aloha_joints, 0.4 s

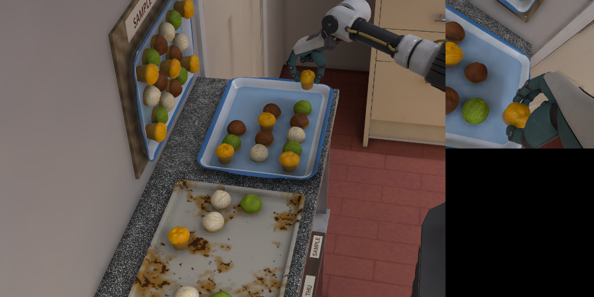R joints 24 58 58 62 -59 -18, 449 -689 75, 0 0 -100, 98 -20 0, 35, tips 15 21 124, 23 70 125, 6 71 125, -10 42 59, -22 40 54. Torso joints 394. Base. Camera 237 817 1112, 22 -73 -64, -97 -24 -6
[0.427, 1.019, 1.005, 1.085, -1.031, -0.317, 0.36, 0.015, 0.021, 0.124, 0.023, 0.070, 0.125, 0.006, 0.071, 0.125, -0.010, 0.042, 0.059, -0.022, 0.040, 0.054, 0.394, 0.000, 0.000, 0.000]

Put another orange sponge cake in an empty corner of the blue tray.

[0.484, 0.942, 0.870, 1.051, -0.976, -0.420, 0.20, 0.015, 0.026, 0.123, 0.023, 0.067, 0.125, 0.006, 0.069, 0.124, -0.011, 0.041, 0.060, -0.021, 0.040, 0.054, 0.394, 0.000, 0.000, 0.000]
